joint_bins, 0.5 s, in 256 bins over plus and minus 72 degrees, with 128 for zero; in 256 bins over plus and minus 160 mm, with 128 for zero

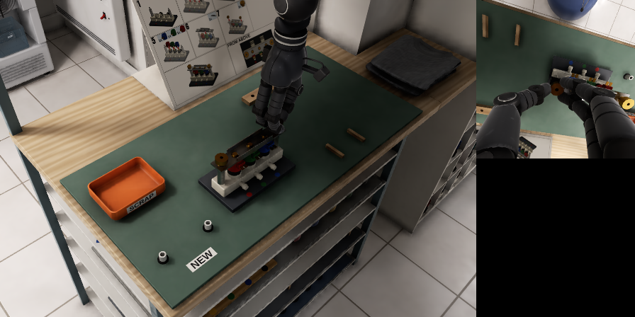R joints 122 28 -121 111 -64 22 75, 717 -98 127, -1 4 -100, -9 99 4, 12, tips 0 -19 176, 15 16 177, -15 15 177. Torso joints 605. Base. Camera 298 534 785, 44 -54 -72, -75 -66 4

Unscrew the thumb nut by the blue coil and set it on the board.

134 122 119 125 135 135 36 0 128 128 128 128 128 128 128 128 128 127 128 128 128
